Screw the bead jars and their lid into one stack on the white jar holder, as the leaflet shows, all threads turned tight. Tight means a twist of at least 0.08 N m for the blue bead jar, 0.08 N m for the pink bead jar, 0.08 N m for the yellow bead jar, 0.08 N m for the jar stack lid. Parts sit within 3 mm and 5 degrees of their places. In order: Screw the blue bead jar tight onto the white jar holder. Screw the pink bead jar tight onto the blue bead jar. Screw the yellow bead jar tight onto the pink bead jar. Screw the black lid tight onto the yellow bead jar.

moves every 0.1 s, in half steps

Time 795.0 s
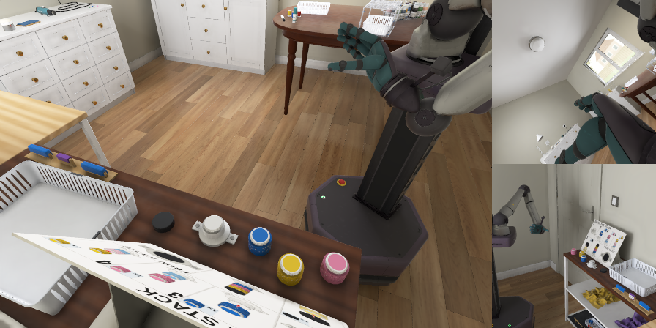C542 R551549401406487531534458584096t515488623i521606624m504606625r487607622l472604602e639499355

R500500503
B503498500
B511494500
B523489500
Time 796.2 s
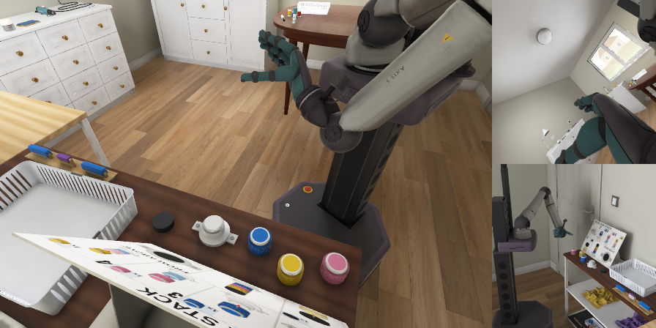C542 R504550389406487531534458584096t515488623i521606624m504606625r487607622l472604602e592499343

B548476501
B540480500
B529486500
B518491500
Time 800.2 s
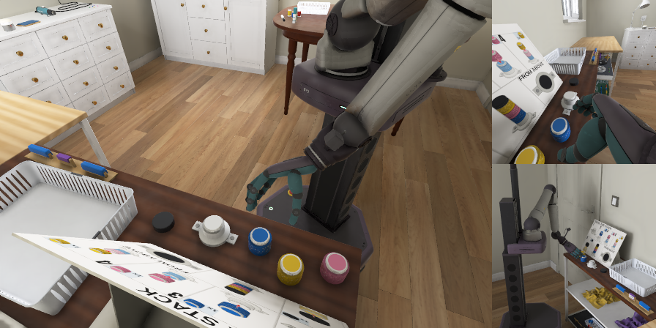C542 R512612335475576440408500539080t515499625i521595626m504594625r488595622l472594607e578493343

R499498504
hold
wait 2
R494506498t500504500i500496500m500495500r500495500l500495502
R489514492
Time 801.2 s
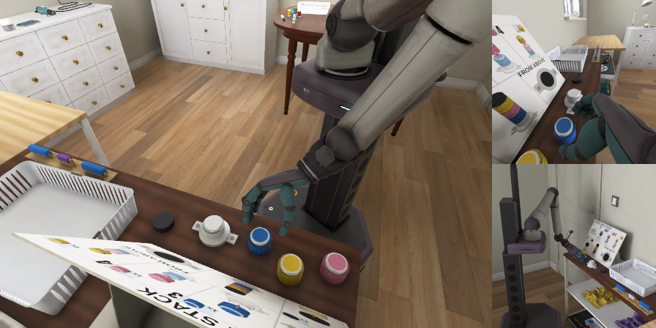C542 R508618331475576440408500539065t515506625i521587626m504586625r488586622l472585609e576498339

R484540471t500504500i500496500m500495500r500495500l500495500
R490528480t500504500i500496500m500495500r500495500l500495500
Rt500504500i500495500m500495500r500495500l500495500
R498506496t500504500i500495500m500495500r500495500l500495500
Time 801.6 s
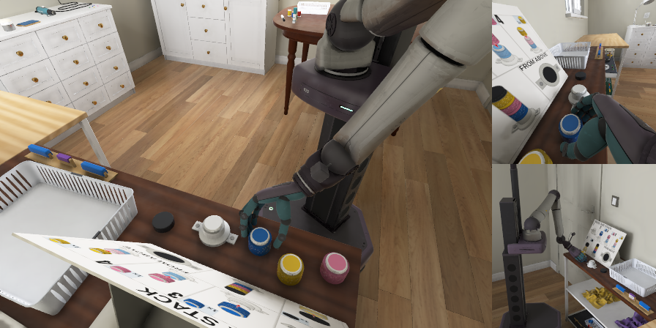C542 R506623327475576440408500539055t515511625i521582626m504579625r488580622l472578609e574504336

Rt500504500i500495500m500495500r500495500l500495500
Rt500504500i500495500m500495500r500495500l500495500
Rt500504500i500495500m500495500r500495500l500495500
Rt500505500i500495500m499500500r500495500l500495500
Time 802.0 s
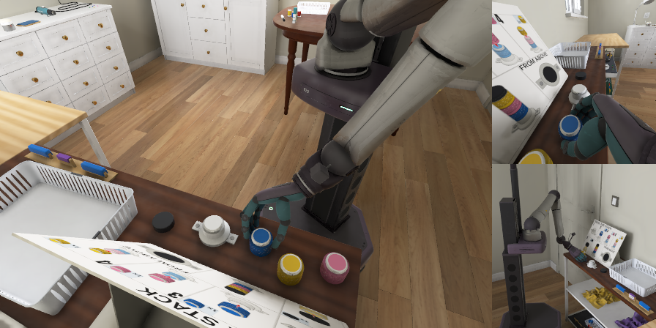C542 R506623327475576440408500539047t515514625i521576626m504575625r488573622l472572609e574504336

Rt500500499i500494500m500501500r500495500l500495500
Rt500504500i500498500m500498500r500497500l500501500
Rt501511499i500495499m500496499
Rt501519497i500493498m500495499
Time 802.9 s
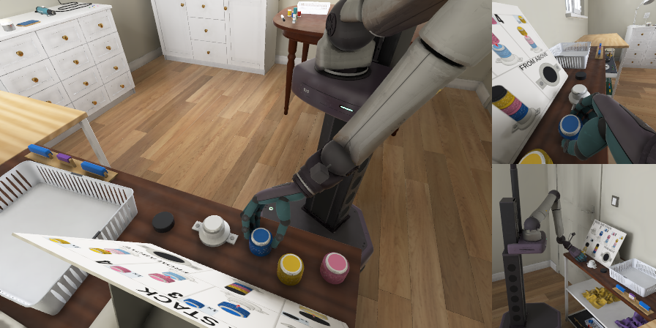C542 R506623327475576440408500539044t515516624i521575625m503574626r488568622l472570609e574504336

R499490504
R494478508
R483454520500496500500
R465434536500492500500
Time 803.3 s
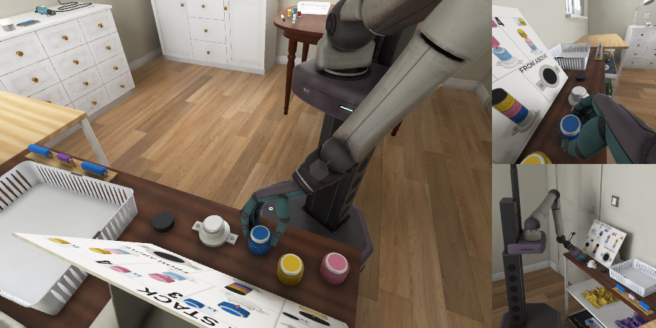C542 R506622328475576440408500539044t515516624i521575625m503574626r488568622l472570609e574502337

R439418561500484500500
R419414581500482500500
R428434576500484500500
R448458559500488500500
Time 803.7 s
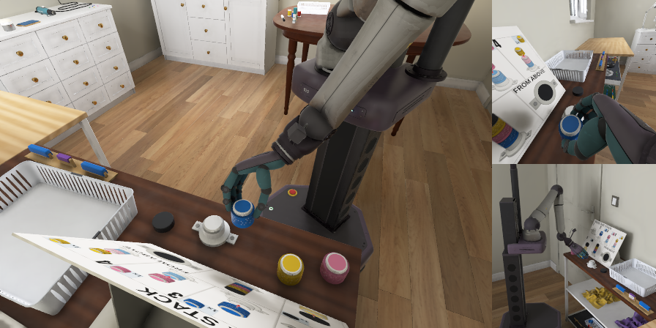C542 R495608338480576439405500531044t515516624i521575625m503574626r488568622l472570609e560491342

R470478537500492500500
R477486528500494500500
R479488524e450488517
R479490524498496499500e430480527
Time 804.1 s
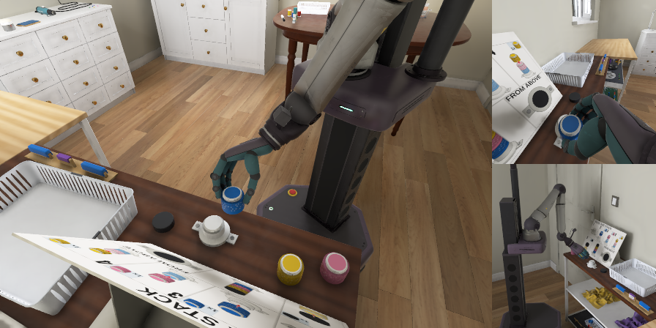C542 R491606342482577438404500528044t515516624i521575625m503574626r488568622l472570609e552488345

R481492526498496499500e401472545
R481496526498494499500e361462575
R480492523e336456612
R482492521500494500500e329462634
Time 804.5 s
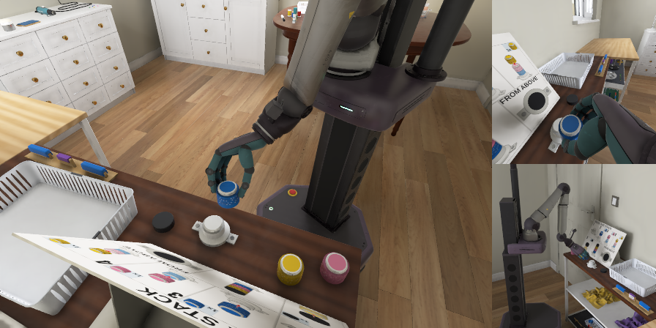C542 R488605346484577438403501525044t515516624i521575625m503574626r488568622l472570609e533483354

R482490517e343472645
R485490516499496502500e356488652
R488496516500496500500e359508664
R486494515e362526687
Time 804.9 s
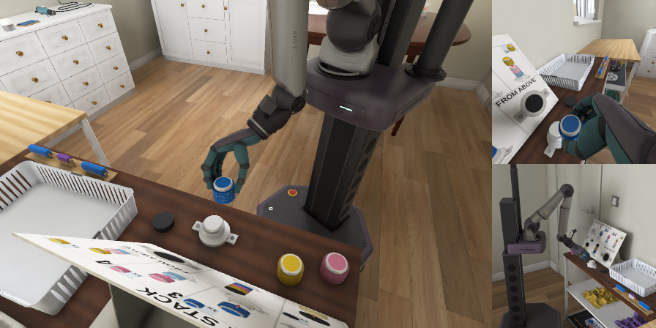C542 R486604349485577438403500523044t515516624i521575625m503574626r488568622l472570609e510480376

R484488511497498500500e385532676
R485486506496498502500t500518497i500489498m501493498e425526629
Re463516572
hold
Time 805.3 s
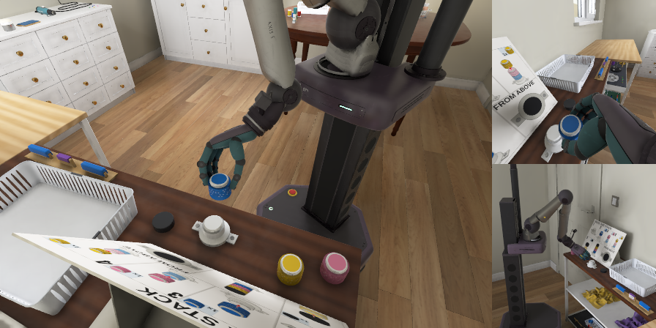C542 R483603350486577437403500522044t515516624i521575625m504574626r488568622l472570609e495484398

hold
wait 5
R503498502
hold
hold
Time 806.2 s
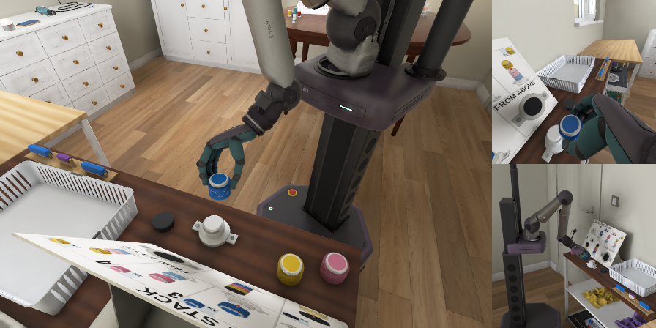C542 R484603350486576437402500522044t515516624i521575625m504574626r488568622l472570609e495484399

hold
R500504493
R496508482503500500500
R490516463
R485522446506500499500
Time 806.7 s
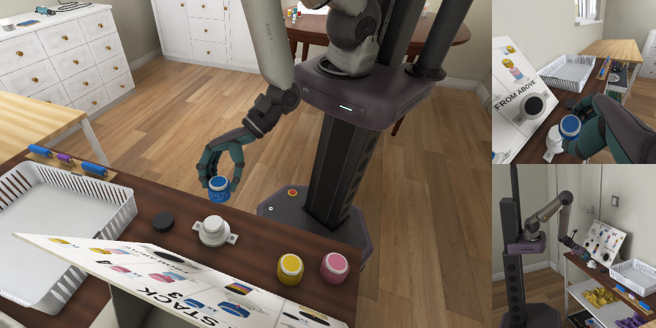C542 R483604348486577438402500522044t515516624i521575625m504574626r488568622l472570609e495485397

R484526438507500498500
R484530438e494526458
R488528453504500498500e490528467
R491528468e486530475
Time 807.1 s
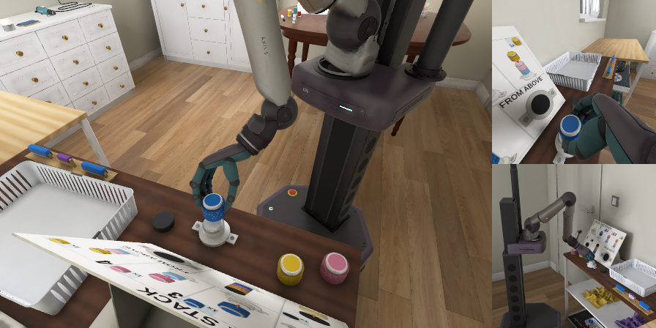C542 R480609338487579440402500522044t515516624i521575625m504574626r488568622l472570609e494489390

R496526485e486528482
R498524493e485526486
R501520498e487522490
R500514500500502500500t502518497i499489498m500492497e492516491
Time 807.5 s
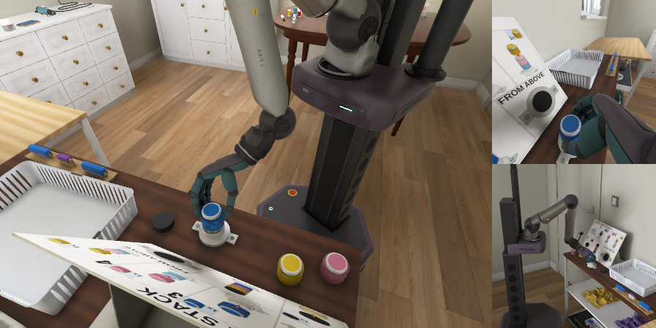C542 R480613336487579440402501522044t515516624i521575625m504574626r488568622l472570609e492493388

R502508501500514500500e498514483
R504502501500528500500e506512469
R507500500500556500500
R508500499500582500500e514530428
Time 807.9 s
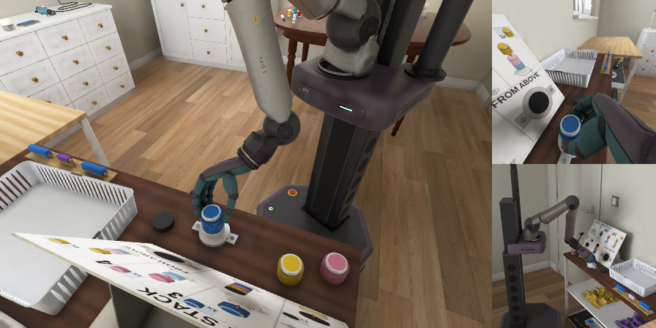C542 R480614336480579442406501534044t515516624i521575625m504574625r488568622l472570609e492495384

R511500498500604500500
R512500497500618500500e511552423
R512500494501624498500e507560430
R513500492501626498500e502568441
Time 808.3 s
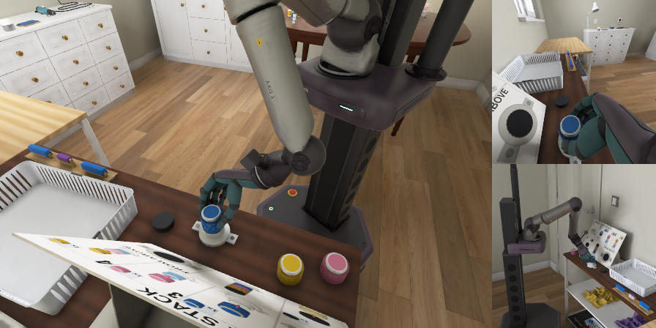C542 R480614336451579462439501579044t515515624i521574625m503573625r488568622l472570609e494502372

R512500491501626498500e497572450
R510500490501626498500e494574458
R507500490501622498500e491572468
R504500491500616500500e488574476
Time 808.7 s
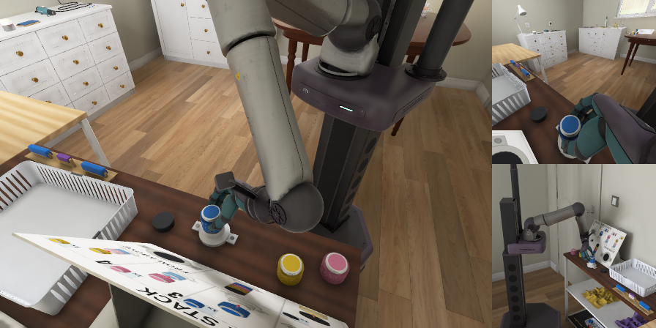C542 R481614336439579500501501600044t515515624i521574625m504573625r488568622l472570609e494512365

R503500492500594500500
R501500496500570500500t500520497i500491499m501494499
R501500498498542499500
hold
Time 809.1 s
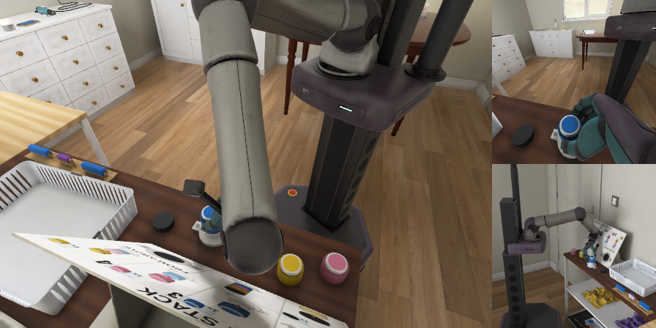C542 R481614335444579525541500591044t516515625i521574625m504573625r488568622l472570609e492520363

hold
R502500504500502500500
hold
hold
R500498503500500500500
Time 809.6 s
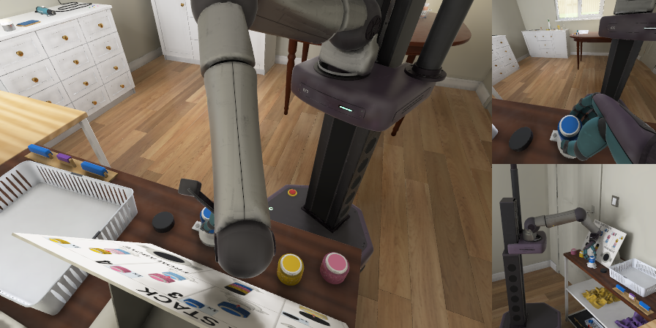C542 R481614335446579528547501588044t516514625i521573626m504573625r488568622l472570609e492521363

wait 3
Rt500517498i499493499m500495499
R502500504500498500500t500507499i500497499m500498499
R502500504500496500500t500499500i500501500m500501500r500501500l500501500
Rt500497500i500503500m500503500r500503500l500503500
Rt500496500i500505500m500505500r500505500l500505500
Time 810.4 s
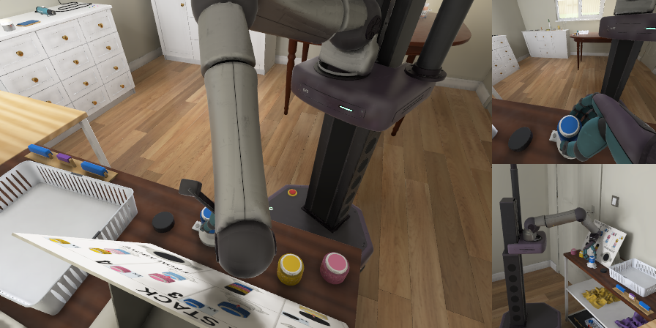C542 R482614335446579528547500588048t516512625i521575626m504574625r488569622l472571609e492521363

R499500504498496499500t499494500i500510500m500510500r500512500l500516500
R496498505491494486500t499496500i500508500r500512500l500514500
R494498505484490468500t499500500i500504500r500511500
R488498506473480437500
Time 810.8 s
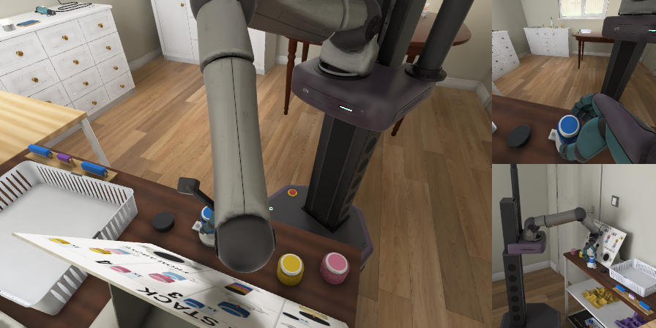C542 R482614335448581526545500589062t515507625i521584626m504583625r488581622l472586609e491519365

R482498507465470414500t500502500e440494610
R481498506465468411500t500502500e441510608
R484498505471474423500
R490500503482482451500
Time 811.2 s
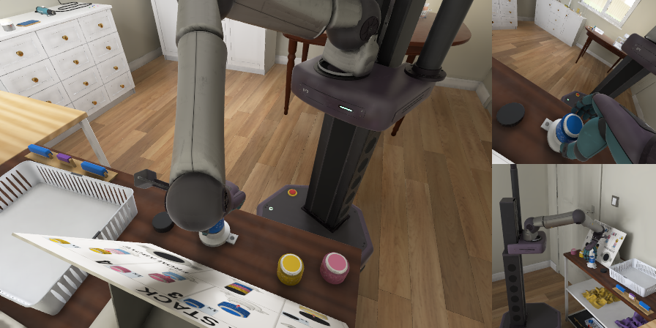C542 R481615335484598506532499595059t515509625i521584626m504584625r488585622l472586609e482519381

hold
hold
hold
hold
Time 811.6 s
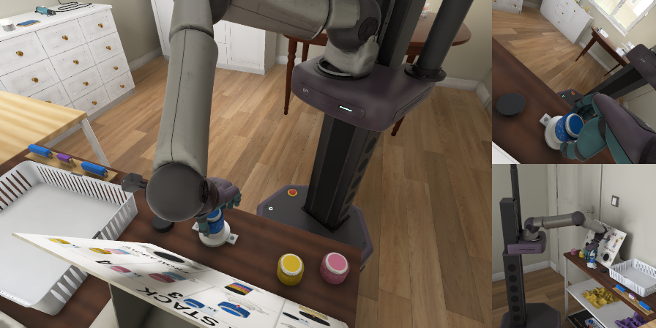C542 R480615335500600500526500596059t515510625i521584626m504584625r488585622l472586609e481521384

hold
R499498502500502500500t500504500i500496500m500495500r500495500l501495500
hold
Rt500504500i500495500m500495500r500495500l500496500
R500498503500502500500t500504500i500495500m500495500r500495500l500496500
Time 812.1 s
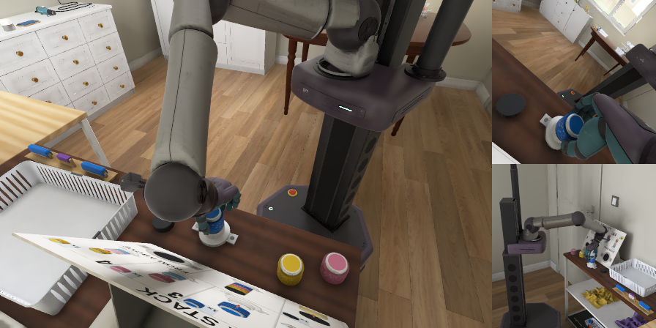C542 R480615335500600500527500596050t515514625i521579626m504578625r488579622l473581609e481521384

Rt500504500i500495500m500495500r500495500l500496500
R500498503500502500500t500504500i500494500m500495500r500495500l500496500
Rt500500499i500499500m499500500r500494500l500495500
R500498500500504500500t500507499i499496499m500499499l500495500
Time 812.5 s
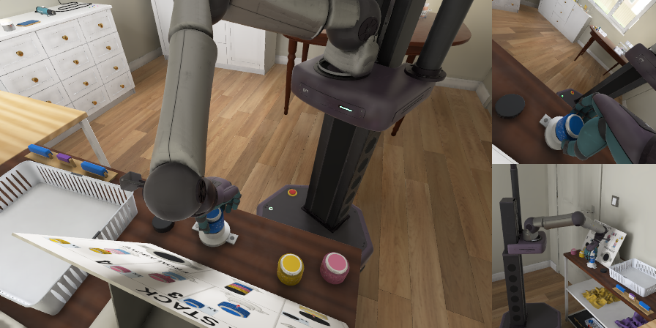C542 R480615335500600500528500596047t515514624i521576626m504576625r488572622l473575609e480521384

R500498500500518500500t501514498i499493499m500497499
R502498501500536500500t501518497i499491498m500495499
R502498501500570500500i500490498
R500498503498602499500t501517497i500488498m500494499r500498500l500498500
